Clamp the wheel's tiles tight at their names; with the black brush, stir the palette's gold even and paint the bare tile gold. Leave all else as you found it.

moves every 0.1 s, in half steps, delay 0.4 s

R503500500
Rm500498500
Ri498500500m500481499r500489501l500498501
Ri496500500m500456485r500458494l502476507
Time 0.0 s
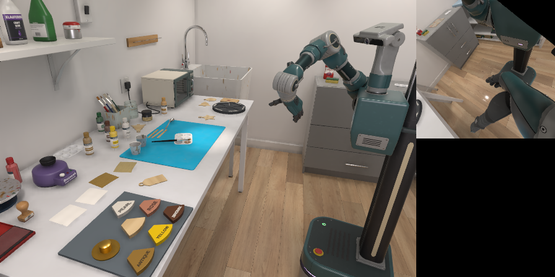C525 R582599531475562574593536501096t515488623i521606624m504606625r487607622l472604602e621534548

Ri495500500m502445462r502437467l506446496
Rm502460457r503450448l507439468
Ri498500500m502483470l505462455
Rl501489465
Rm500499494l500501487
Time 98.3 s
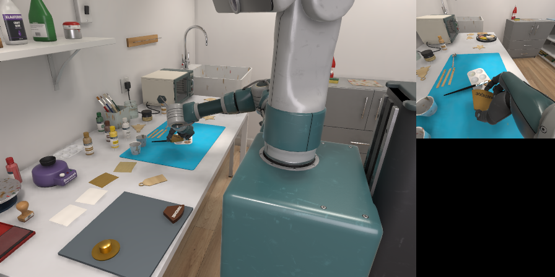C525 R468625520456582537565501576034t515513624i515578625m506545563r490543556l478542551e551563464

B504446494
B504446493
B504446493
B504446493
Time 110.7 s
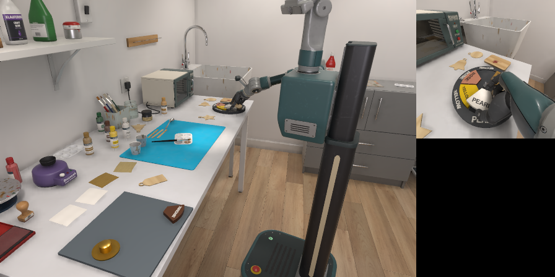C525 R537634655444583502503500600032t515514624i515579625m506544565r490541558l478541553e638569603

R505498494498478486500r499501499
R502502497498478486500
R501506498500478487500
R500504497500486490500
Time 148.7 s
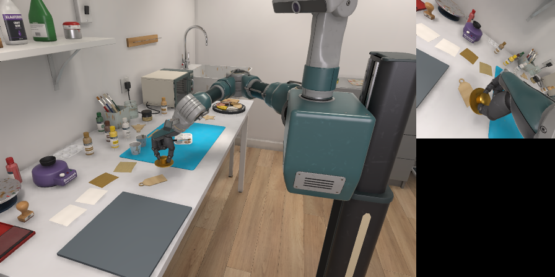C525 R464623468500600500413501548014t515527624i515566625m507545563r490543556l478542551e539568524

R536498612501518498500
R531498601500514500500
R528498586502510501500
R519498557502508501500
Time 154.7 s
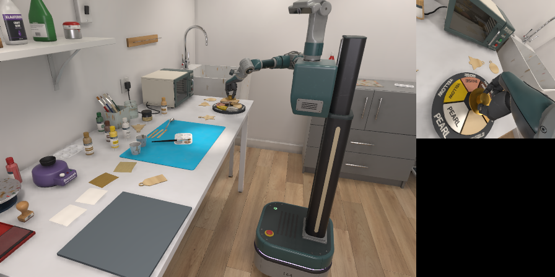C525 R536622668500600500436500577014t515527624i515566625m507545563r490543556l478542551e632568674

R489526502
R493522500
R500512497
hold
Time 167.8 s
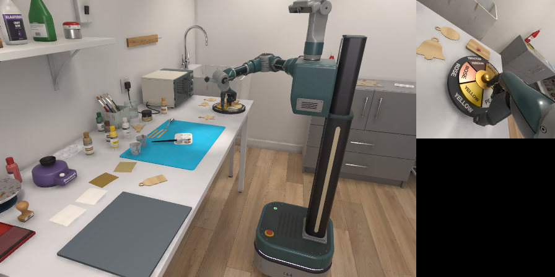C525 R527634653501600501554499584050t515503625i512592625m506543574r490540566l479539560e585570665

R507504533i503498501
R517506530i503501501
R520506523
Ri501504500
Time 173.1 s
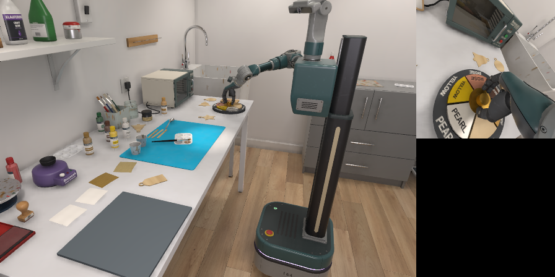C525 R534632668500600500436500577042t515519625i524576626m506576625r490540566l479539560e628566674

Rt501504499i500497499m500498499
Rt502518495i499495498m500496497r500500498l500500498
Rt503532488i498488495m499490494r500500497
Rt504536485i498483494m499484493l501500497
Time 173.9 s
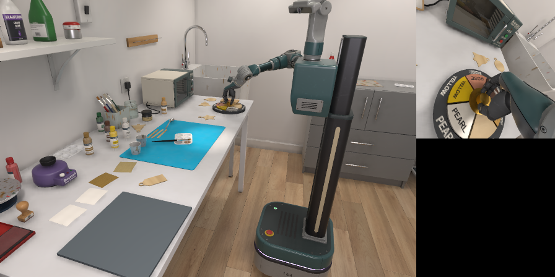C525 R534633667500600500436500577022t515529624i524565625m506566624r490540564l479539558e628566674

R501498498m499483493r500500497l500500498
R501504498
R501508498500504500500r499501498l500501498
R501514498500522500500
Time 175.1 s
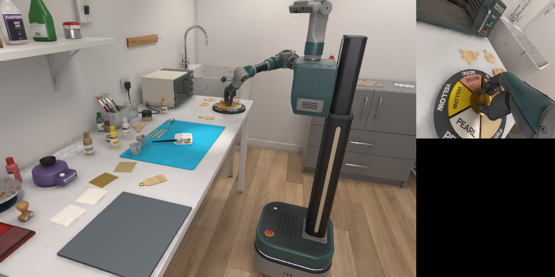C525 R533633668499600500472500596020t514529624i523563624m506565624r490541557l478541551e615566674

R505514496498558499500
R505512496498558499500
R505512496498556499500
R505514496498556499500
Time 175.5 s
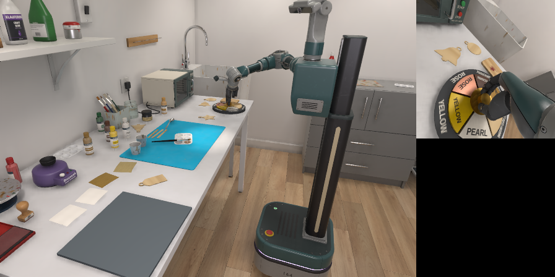C525 R533633668499600500511500599020t515529624i523563624m506565624r490543556l478542551e605567672

R505514496498556499500
R504512495498556499500
R504512495498556499500
R505512494498556499500
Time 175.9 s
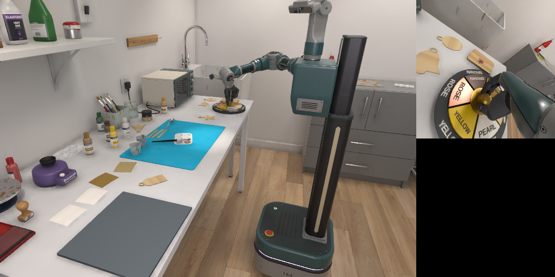C525 R533633668499600500550500586020t515529624i523563624m506565624r490543556l478542551e597569670

R505512494498556499500
R505514494497556500500
R503514492497556500500
R503512492498556499500
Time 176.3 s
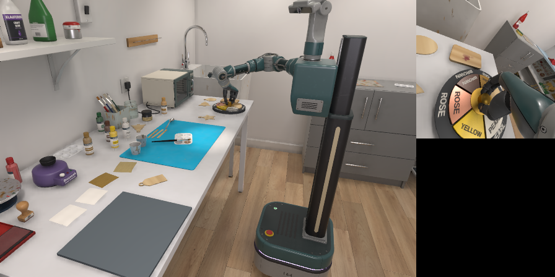C525 R533634668499600501580500560020t514529624i523563624m506566624r490543556l478542551e591571668

R503512492498556499500
R503514492497556500500
R502512491497558500500
R502512491499558502500
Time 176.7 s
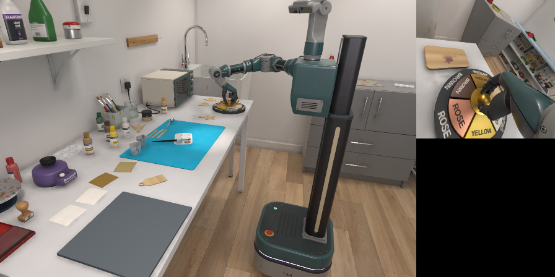C525 R534634668500600501597500523020t515529624i523563624m506566624r490543556l478542551e588570666

R502512491499556502500
R502512491499556502500
R502510491497556500500
R499510492499542502500t513535484
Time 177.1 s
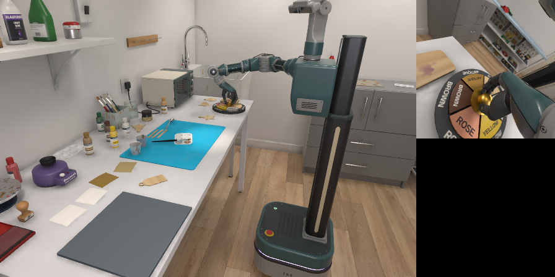C525 R534634669500600500599500488021t511529623i523562624m507567624r490543556l478542551e587571666

R499510492500528500500
R497512490500522500500t517535484m498482492
R497512490499522502500
R501498498500496500500
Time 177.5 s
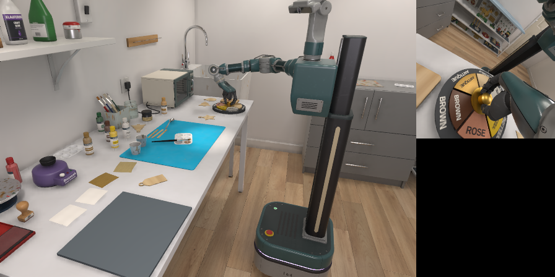C525 R534634669500600500584500446019t506530623i524562624m507567624r490543556l478542551e589573667

Rt513534485m499483493
hold
R501500496
hold
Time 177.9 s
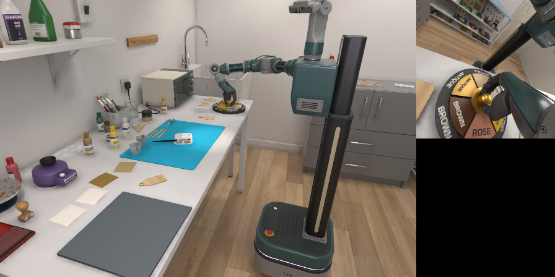C525 R534634669500600500576500436019t505531622i524562624m506567624r490543556l478542551e590573667

hold
hold
hold
R501504496
R501508496
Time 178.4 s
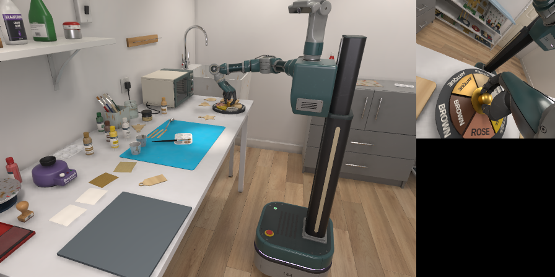C525 R534634669501600501580500440019t506531622i524563624m506567625r490543556l478542550e589573667

R501510496
hold
R501512496500512500500
R501512496500524500500
R500512497502528501500
R499512494502528501500
R499512494500520500500
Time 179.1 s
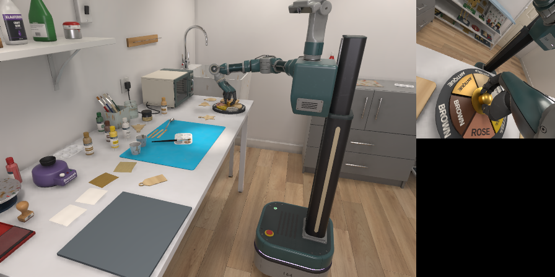C525 R534634669501600500579500438019t505531622i524562624m506567624r490543556l478542551e589573667

R498510496500510500500
Rm499481492
hold
Rt518533487
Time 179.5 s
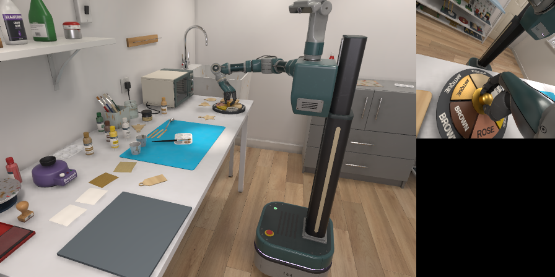C525 R535634669501600500567499426017t501532621i524561624m507568624r490543556l478542551e592574668

hold
hold
Rt519533486
hold
hold
hold
Rt520533486
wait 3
Rt521534486
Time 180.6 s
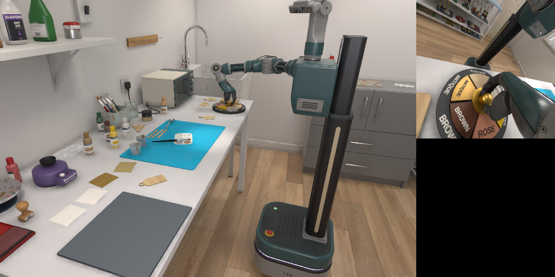C525 R535634669501600500566499425018t502532622i524561624m507568624r490543556l478542551e591574668

hold
hold
hold
hold
Rt522534485
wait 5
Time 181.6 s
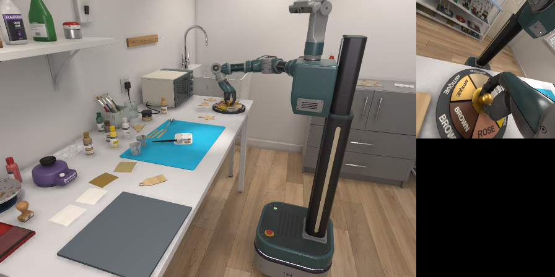C525 R535634669501600500566499425018t503532622i524561624m507568624r490543556l478542551e591574668

hold
hold
hold
hold
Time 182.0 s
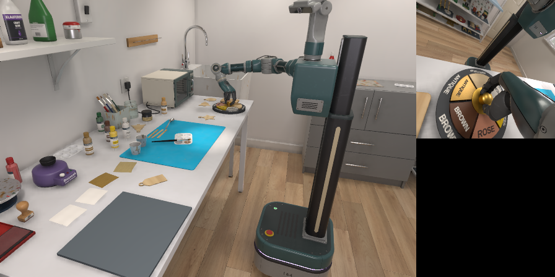C525 R535634669501600500567499425018t504531622i524561624m507568624r490543556l478542551e591574668

Rt522535484i497485494m498480492
hold
hold
hold
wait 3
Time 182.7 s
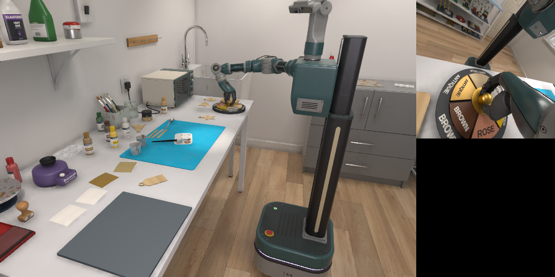C525 R534634669501600500567500425018t505531622i525561624m506568624r490543556l478542550e591574668

hold
hold
hold
hold
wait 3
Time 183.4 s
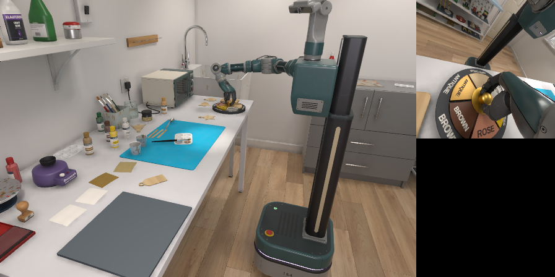C525 R534634669501600500567500425018t505531622i525561624m506568624r490543556l478542551e591574668

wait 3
R501498498500500500500t513521494i497491497m499489497
Rt501502500i500499500m500499500
Rt500499500i500501500m500500499
Rt501498500i500501500m500501500
Rt501498500i500502500m500501500
Rt501498500i500502500m500502500
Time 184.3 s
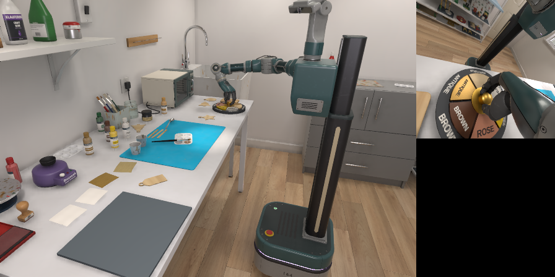C525 R534634669501600500567499426020t505531623i525562624m506569625r490543556l478542551e591574668

Rt504490501i500509500m500508500r500499502l500499501
Rt507491501i500511500m500510500r500498506l501498505
Rt507494502i498510501m500510501r500499505l500498504
Rt505498501i498503501m500507501r500499503l501498506
R501490496t503500501i499499501r500500502
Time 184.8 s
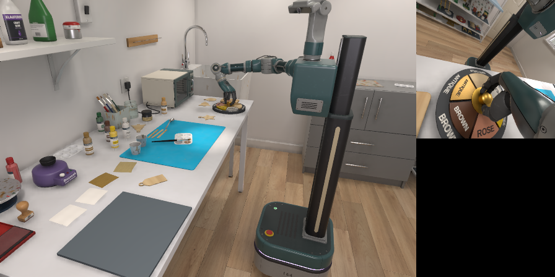C525 R534634669501600500567499426026t505527623i526565624m506571624r490543556l478542551e592574668

R497468490503496500500t502500500r500500502l501500504e496472499
R490452477507482500500i500499500m500498500r500500502l500500502e482450497
R477452458511458498500t501500500m500494500r500500502
R469466444514438495500m500493500r500500502
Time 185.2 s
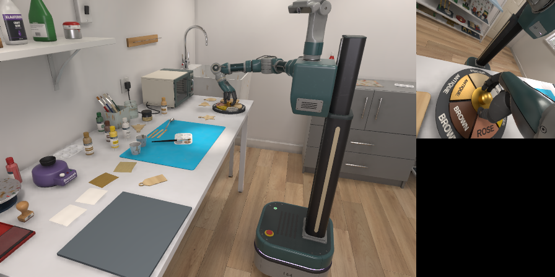C525 R534634669501600500567499425044t513519624i524575625m506581625r490541561l479539557e592574668

R468482443516432495500m500494500e437434465
R470488447516432495500r500500502e438408456
R475488451516434495500m500498500r500499501e447432457
R476492452516434495500e457468465
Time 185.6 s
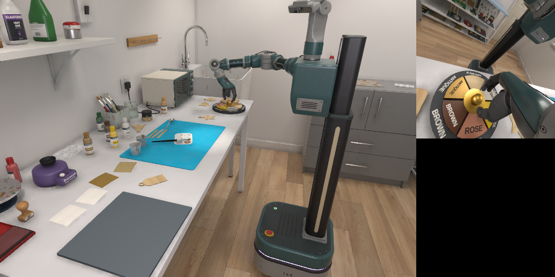C525 R531625663501600506581503441042t514519624i524574625m506579625r490541564l479539559e586565665

R477494455516432495500e463482469
R477492455517432498500e470480473
R478492453516434502500e480478477
R479492454514434508500e489476484
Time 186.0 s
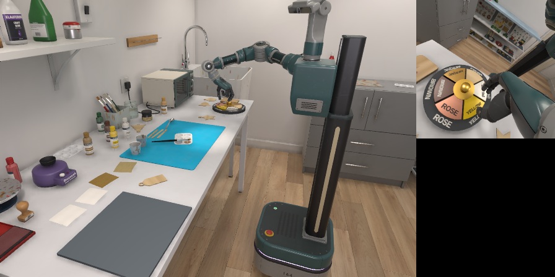C525 R524623653499598518599504488040t515519625i524574625m506574625r490540566l479539559e574551657

R479492454513432510500
R478492456512432511500
R477492455510432513500
R475492454510434513500
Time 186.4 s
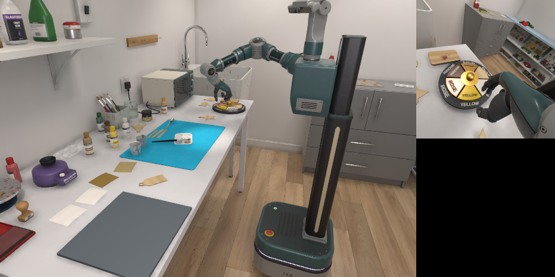C525 R519622644487596526593502537040t515519625i524574625m506574625r490540566l479539559e570546652

R475492451510434513500
R471490448512434511500e504496501
R470490447510440510500e501496498
R475492456507454508500
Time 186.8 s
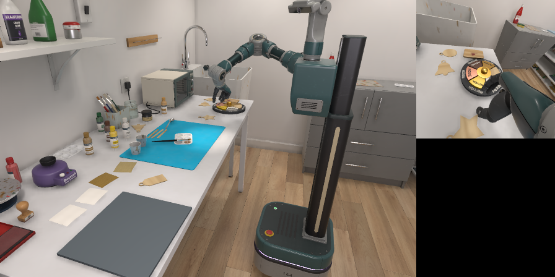C525 R514620636469592523568505573040t515519625i524574625m506574625r490540566l479539559e570543651

R488494476504476505500
R499498492
hold
hold
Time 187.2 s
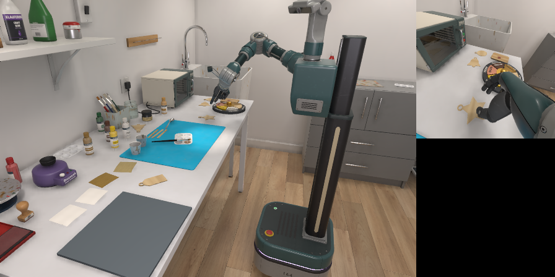C525 R506618624453588509522502597040t515519625i524574625m506574625r490540566l479539559e570540650

B500502500
B499509501
B498521502
B496533504
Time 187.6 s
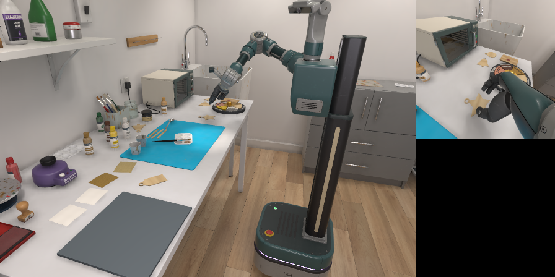C525 R505618622451587507516501599040t515519625i524574625m506574625r490540566l479539559e570540650

B495544505
B493552507
B493559507
B492563508
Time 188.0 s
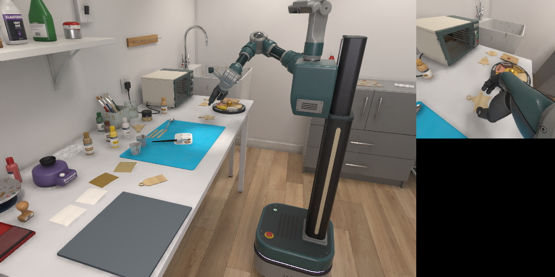C525 R503618614451587506516502599040t515519625i524574625m506574625r490540566l479539559e568540642

B492566507
B492567508
B492567508
B492563508
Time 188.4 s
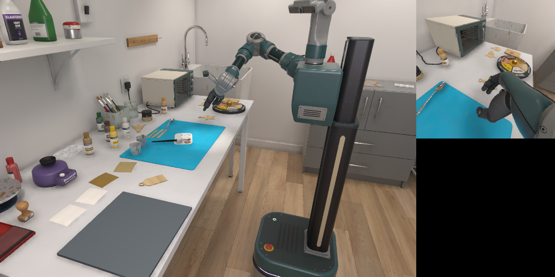C525 R496618588451587506514501599040t515519625i524574625m506574625r490540566l479539559e560540618

B493558506
B494550506
B495541505
B496531504
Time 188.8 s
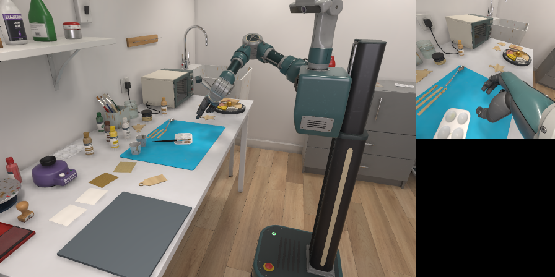C525 R488618557450587505511501599040t515519625i524574625m506574625r490540566l479539559e552540589

B498520502
B499509501
hold
hold
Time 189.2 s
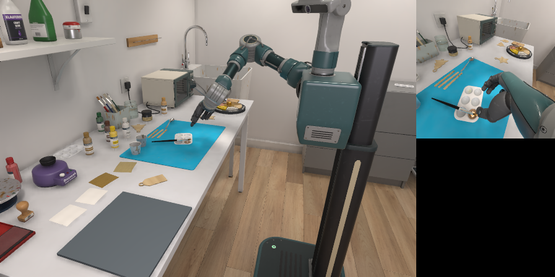C525 R484618537450587504510501600040t515519625i524574625m506574625r490540566l479539559e547540570

hold
hold
hold
R474510501499500484500t500505500i500495500m500495500
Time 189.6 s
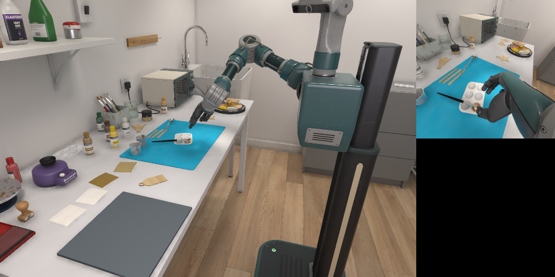C525 R484618535450587504510501600040t515519625i524574625m506574625r490540566l479539559e547540568

R448524506497500468500
R430532507496502452500t500505500i500495500m500495500
R424534508497502445500t500505500i500495500m500495500
R428530506495502446500t500504499i500498499m500498499
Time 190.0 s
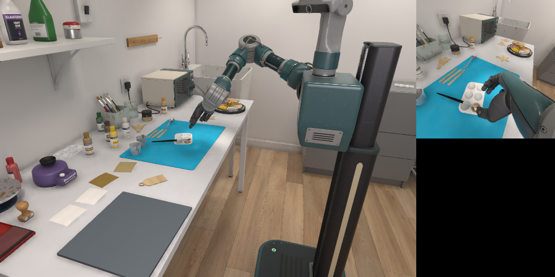C525 R482619535454589503510501600038t515520625i524573625m506573625r490540566l479539559e545541567

R435528506495500451500t501516496i499492498m500493498r500500498l500500499
R438528506496500459500t500503499i500498500m500498500r499500500l501500500
R438530506499500469500t501511497i499494499m500494498r500500499l500501499
R449524504500500480500t500493502i500503501m500502501r500500501l500500501
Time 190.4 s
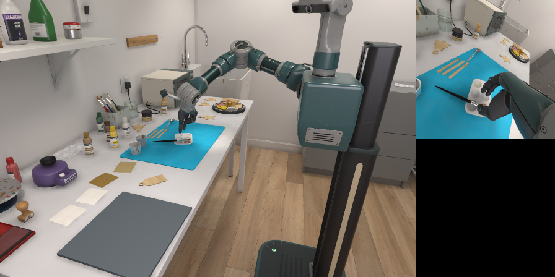C525 R468627537490599501511500599025t515527624i524566625m506567625r490540566l479539559e533547555

R474512501t500494502
R496502502501500498500
hold
hold
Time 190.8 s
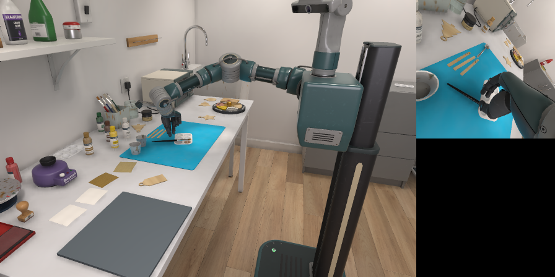C525 R456633537515599498511500599011t516536622i523562624m506562624r490540565l478539559e523559537

hold
hold
R501502498
R502506497
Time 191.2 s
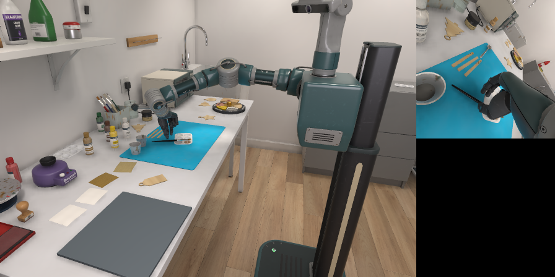C525 R455633538516599498511500599022t515529624i523565625m506565625r490540566l478539560e522560536

R502510497
R501510496
R502510497
R502510497
R502510497502502501500
R502510497
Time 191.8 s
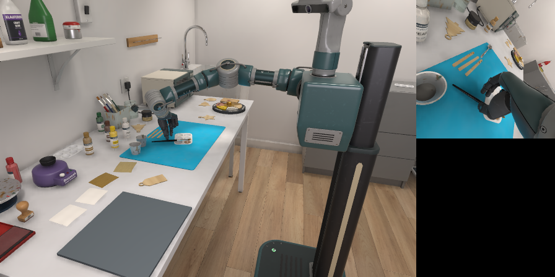C525 R455635538516599498511500599022t515529624i523565625m506565625r490540566l478539560e522561536

R502510497
R501510498
R501510498
R501510498
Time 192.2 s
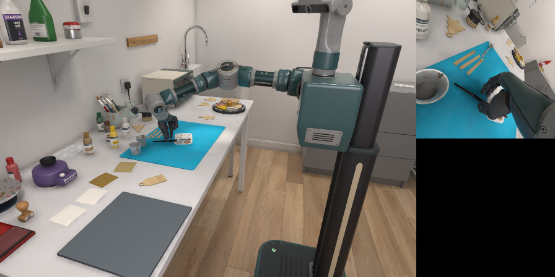C525 R455637538515599499512499599022t515529624i523565625m506565625r490540566l478539560e522563535

R501510498
R501510498
R502498497
hold
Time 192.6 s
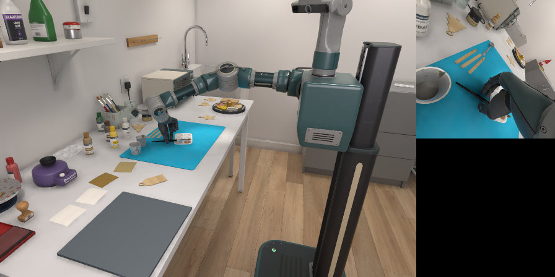C525 R455640538515599499512499599022t515529624i523565625m506565625r490540566l478539560e522564535

R503498500i501500500
hold
hold
hold
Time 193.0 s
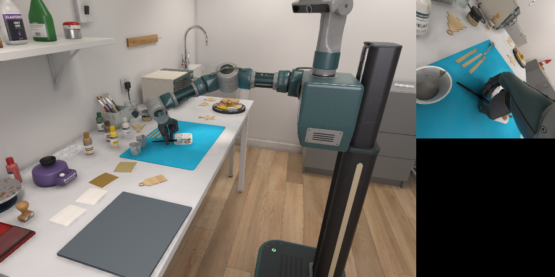C525 R455640538515599499512499599022t515529624i523565625m506565625r490540566l478539560e522565534

R503496500499498502500t500504500i500498500m500497500
R504494501497498500500t500505500i500496500m500495500
Rt500505500
Rt500505500i500496500m500495500
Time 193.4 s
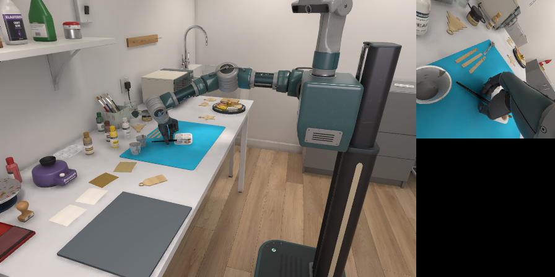C525 R455640538515599499512499599022t515528624i524565625m506565625r490540566l478539560e522565535

Rt500505500i500496500m500495500
Rt500505500i500496500m500495500
Rt500505500i500495500m500495500
Rt500500499i499495500m500501500
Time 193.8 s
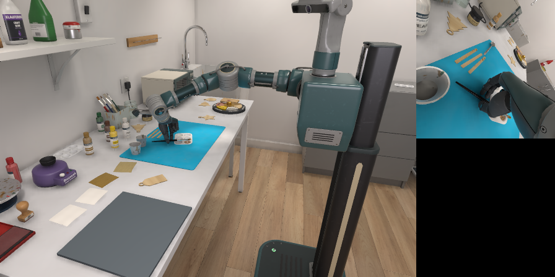C525 R456640538515599497511501599011t515534625i524561625m506560625r490540566l478539560e522564536

Rt500507497i499498499m500497498l501500499
Rt501515495i498496498m500494497r500500497l501500498
Rt502520493i498494497m499491496l501500497
Rt502518494r500500497
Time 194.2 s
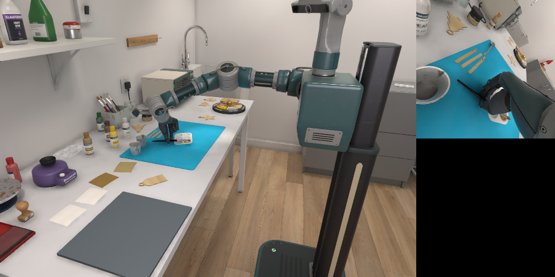C525 R456640538515599497511501599006t515536625i524557626m506556626r490540566l478539560e522564536

Ri499492497r500500497l501500497
Rr500500497
R502496497r500500497l500500498
R502492497r500500497l500500498
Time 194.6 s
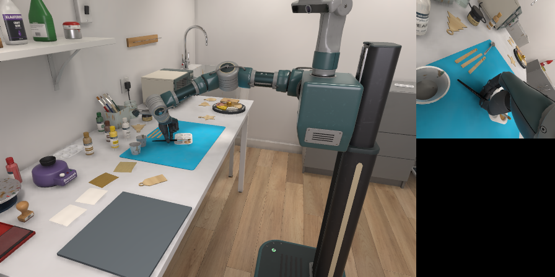C525 R456640538515599497511501599004t515538624i523558625m506556625r490540563l479539557e522564536

R501490498
R503486500502500504500t501516494r500501498l500501498
R506472502504502521500
R509458504507502538500
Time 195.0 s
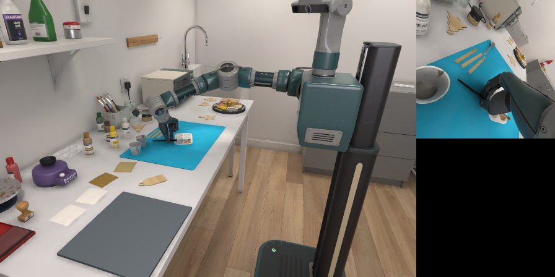C525 R456639538515599498511501599004t515538624i524557625m506556625r490540559l479539554e522564536

R514452505508502546500r499501499l500501499e539456572
R518454503508502549500e539468567
R520456500508502549500e541472561
R524458498508502549500r500501499l500501499e537470548
